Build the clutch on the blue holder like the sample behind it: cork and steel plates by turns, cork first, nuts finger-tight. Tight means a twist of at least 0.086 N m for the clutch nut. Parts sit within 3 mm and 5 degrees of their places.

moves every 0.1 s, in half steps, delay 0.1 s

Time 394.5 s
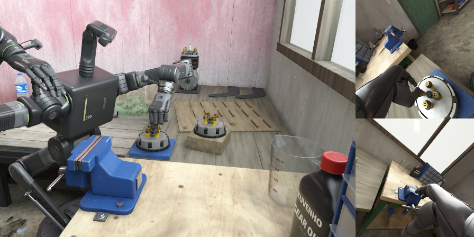C521 R408563459530594483582465454096t515488623i521606624m504606625r487607622l472604602e334587451 L481610522500600500531500595005t518466622i515436627m506456570r490460566l478460558e507571620

L500480510502498500500t495512503m500500502
L498474508t500499500m500500502l501500501
Lt502494499m500500502
L498492504
Lt501496500m500500501
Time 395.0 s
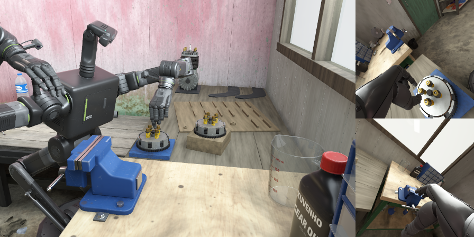C521 R408563459530594483582465454096t515488623i521606624m504606625r487607622l472604602e334588451 L481607523500600500530500595012t515472624i515435627m506456573r490460566l479461560e507570620

Lm500501501
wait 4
L498498502
hold
hold
hold
L500498502500462500500
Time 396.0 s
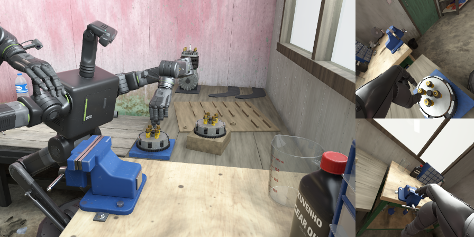C521 R408563459530594483582465454096t515488623i521606624m504606625r487607622l472604602e334588451 L481607523500600501530499595009t515470624i515435627m506457574r490460566l479461560e507570620

L500498502500424500500e481442513
L500496504498402500500
L498496502498400500500
L498498502500398500500e464426462
L500498500500398500500
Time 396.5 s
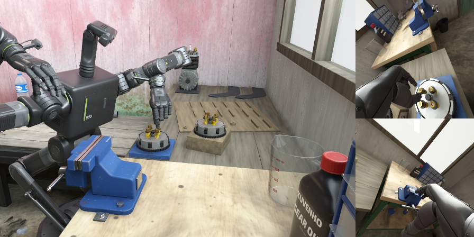C521 R408563459530594483582465454096t515488623i521606624m504606625r487607622l472604602e334588451 L481607523500600501457499590009t515470624i515435627m506457574r490460566l479461560e501554618

L500498502500400498500e453432432
L498498502498406498500
L498504502498438498500
L498512502500472500500
L500518504
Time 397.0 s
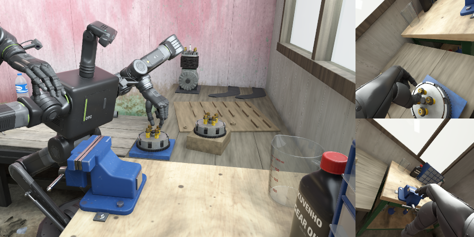C521 R408563459530594483582465454096t515488623i521606624m504606625r487607622l472604602e334588451 L481608523501600500412500548009t515470624i515435627m506457574r490460566l479461560e493544605

L500518504
L498518502
R498498502 L498514502
L498508502
hold
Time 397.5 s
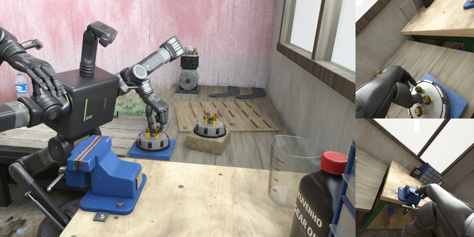C521 R408563459530594483582465454096t515488623i521606624m504606625r487607622l472604602e334588451 L481612523500600501412500548009t515470624i515435627m506457574r490460566l479461560e494545604

hold
hold
Lt500496500i500509499
hold
L500498502498502500500t500496500i500509499
Lt500496500i499502500
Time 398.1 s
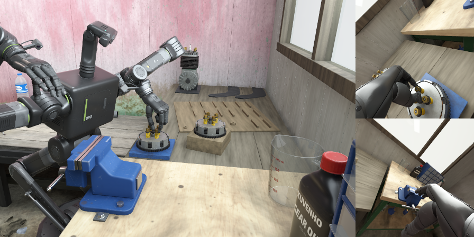C521 R408563459530594483582465454096t515488623i521606624m504606625r487607622l472604602e334588451 L481613523500600500412500548003t515467624i515441627m506457574r490460566l479461560e494545604

L498498502500502500500t500501500i500504500
Lt501487496i502518494m500500499r500500499l500500499
L500498502500502500500t503474488i506532484m500500497r500500497l500500497
L500498504500504500500t505464481i509540475
L498498504500508500500i508538476m500500497r500500497l500500497
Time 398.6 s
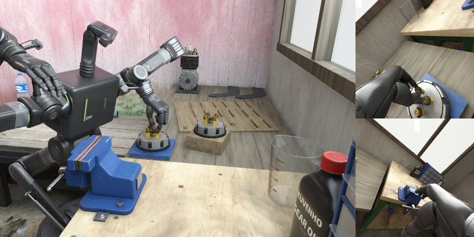C521 R408563459530594483582465454096t515488623i521606624m504606625r487607622l472604602e334588451 L481613523500600500413500550000t516465624i516444626m506457572r490460563l479460557e494546605

L496496504500510500500t504464481i508539477m500500497r500500497
L498496504500518500500m500500497l501499498
L498498504500522502500m500500497r500500497l501499498e509506520
L500498502500520500500
L500496502498514500500t503466482i509541475m500500497r499500497l500500498
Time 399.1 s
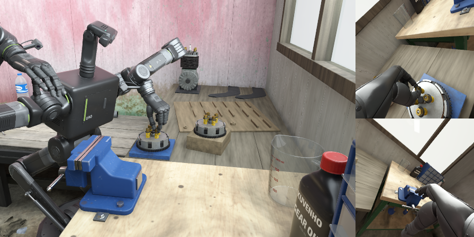C521 R408563459530594483582465454096t515488623i521606624m504606625r487607622l472604602e334587451 L481613523500600500421500561000t517464623i516443626m506456567r491460559l479459554e496547608

L500498502498510500500
L500498502500510502500i509541476m500500497r500499498l500500498
L498496502500510502500
L498496502500508500500
L498498502500508500500m500499499r499499499l500499499
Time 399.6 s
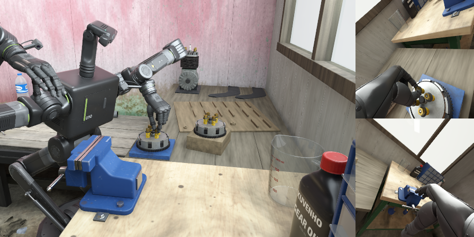C521 R408563459530594483582465454096t515488623i521606624m504606625r487607622l472604602e334588451 L481613523500600500426500568000t518464623i516443626m507456564r491459557l479459552e497548610

L498498502500510500500
L500496502500510500500
L500496502500510500500t500466482i509541475m500499499r500498499
L500498502500510500500
L498498502500510500500
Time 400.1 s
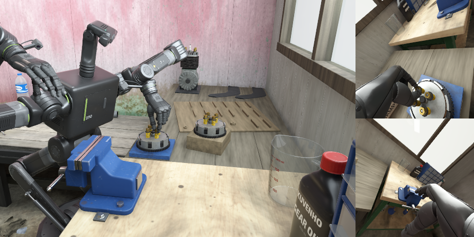C521 R408563459530594483582465454096t515488623i521606624m504606625r487607622l472604602e334588451 L481613523500600500431500573000t519464623i516443626m507455563r490457556l478458551e498549612

L498496502500516502500
L498496502500522502500
L498498502498520500500
L498498502500494500500t497466482
hold
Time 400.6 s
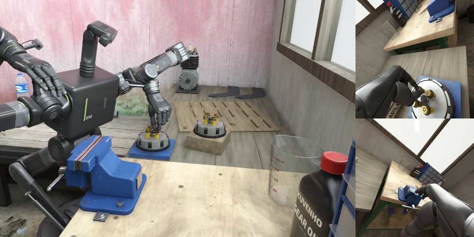C521 R408563459530594483582465454096t515488623i521606624m504606625r487607622l472604602e334588451 L482613523500600500439500579000t521464623i516443626m507455563r490457556l478458551e499552614

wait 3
L498496502t497478491i505527488
Lt499496499i501505499
L498494502t500501500i500499500
Lt500501500i500499500
Lt500502499i500499499
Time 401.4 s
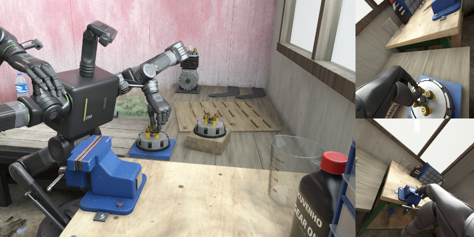C521 R408563459530594483582465454096t515488623i521606624m504606625r487607622l472604602e334588451 L481612523500600501436500577003t520466624i515440627m507455563r490457556l478458551e499551613

L498492504500498500500i500499499
L493480512500486500500t498506500i499494499m500501503r500502502l500501501
L483468525498472500500t497504501i499495499r500501504l500501503
L466472544498450500500t497502501i500496499m500501507r500502507l501503504e466450490
L456490554500434500500t497499501i500500499m500500503l501501505e457444474
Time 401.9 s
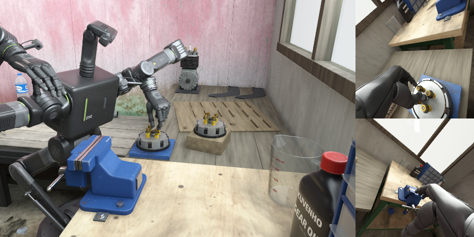C521 R408563459530594483582465454096t515488623i521606624m504606625r487607622l472604602e334588451 L480609525500600500429500571010t518470624i515436626m507455565r490458558l478459552e497548613

L466516542500446500500i500502500m500502505r500500504e466462465
L481532525500468500500m500501504r500500502l500500503e487490469
L494526510m500501504r500500502
L500512506l500500502
Lm499499502r500500502
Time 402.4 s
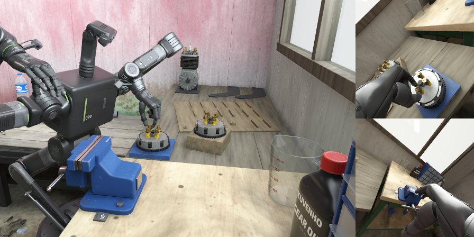C521 R408563459530594483582465454096t515488623i521606624m504606625r487607622l472604602e334587451 L473612532500600499409500542008t515469625i515436625m507457572r490459564l479461558e492541608

Lr500501501
Lr500501501
L498498502t500494500i501505500m500500501
hold
L498498502t500494500i501505500
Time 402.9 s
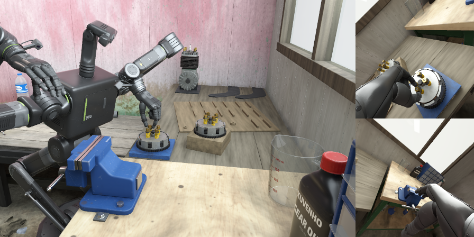C521 R408563459530594483582465454096t515488623i521606624m504606625r487607622l472604602e334587451 L473612533500600499409500542006t515468625i515437626m506457574r490460566l478461559e492541608

Lt500499500i500503500
L498498502502502500500t501486495i502514495m500500499r500500499
Lt503472487i505527487m500500497r500500497l501500497
L500500502500502500500t505463480i508536479
L500498502m500500497r500500497
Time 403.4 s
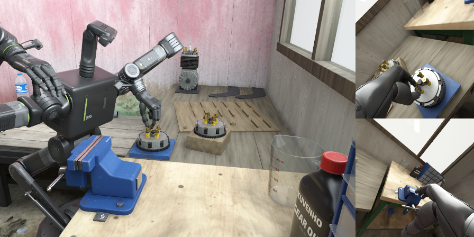C521 R408563459530594483582465454096t515488623i521606624m504606625r487607622l472604602e334588451 L473613533500600501410499543000t515463624i516442625m506457572r490460564l479461557e492542608

L500498502498504500500t505463480m500500497r500500497l501500498
L500498502500510500500m500500497r500500497l500500498
L500498502500516500500m500500497r500500497l500500498
L500498502500520500500m500500497r500500497l500500498
L500498502500524500500
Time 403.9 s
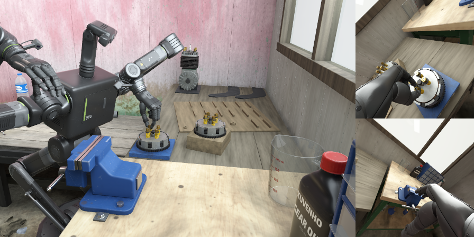C521 R408563459530594483582465454096t515488623i521606624m504606625r487607622l472604602e334588451 L473613533500600500412500548000t515463624i516442625m506456569r490460560l479461554e493542609

L500498504500528500500m500500497r500499498l500499498
L500498504498528500500
L500498504498528500500m500500497r500499498
L500498504500526500500e509510526
L502498502500526500500m500499498r499499499l500499499
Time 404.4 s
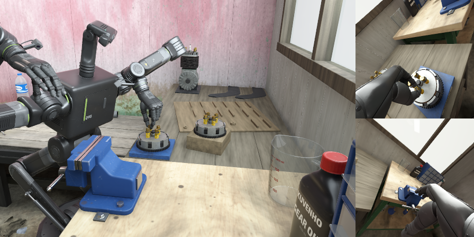C521 R408563459530594483582465454096t515488623i521606624m504606625r487607622l472604602e334588451 L473613533500600500427500568000t516463624i516442625m506456564r491459557l479460552e497547617

L500498502500526500500
L500498502500526500500
L500498502500528500500i508535479r500498499
L500498502500528500500
L500498502500528500500
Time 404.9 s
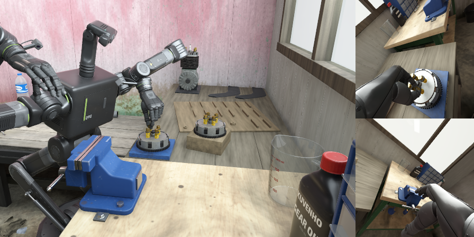C521 R408563459530594483582465454096t515488623i521606624m504606625r487607622l472604602e334588451 L473613533500600500445500583000t516463624i516442625m506455563r490458556l478459551e499551622

L500498502500526500500
L500498502498526500500
L500498502498526500500
L500498502500528500500e505512516
L500498502500528500500
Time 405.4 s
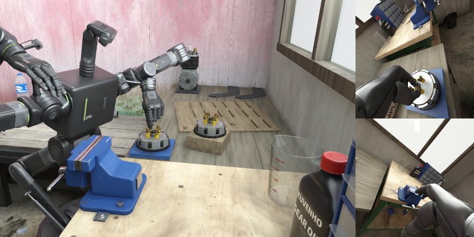C521 R408563459530594483582465454096t515488623i521606624m504606625r487607622l472604602e334588451 L473613533500600500465500594000t516463624i516442625m506455563r490457556l478459551e501556627

L500498502500526500500
L500498502500526502500t503464480
L500498502500526502500
L500498502500528500500
L500498500500528500500
